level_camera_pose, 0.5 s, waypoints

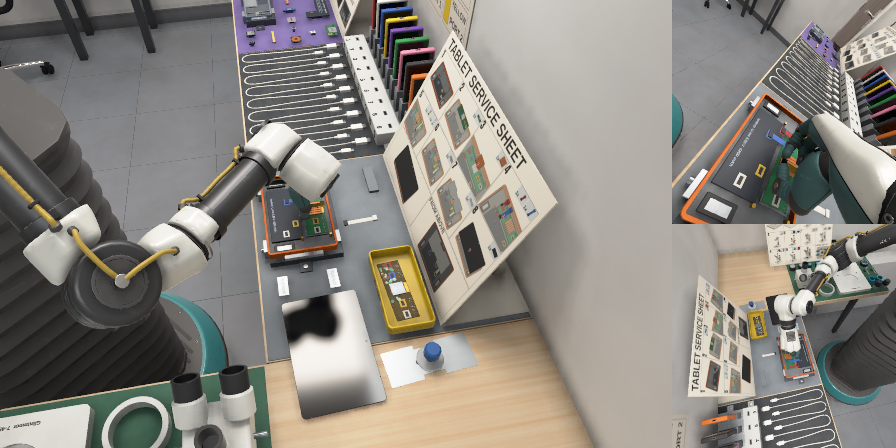R -76 736 656, 1 100 0, -16 0 99, 1, tips 17 34 106, 18 57 108, 7 44 63, -10 42 57, -22 42 51. Base. Camera 1541, -1 77 64, 100 2 0
R481684414501600500484500599001t500500500i500500500m500500500r500500500l500500500 B500500500

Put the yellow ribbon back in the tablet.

R477687409500600500483500599000t501504498i501495498r500501500
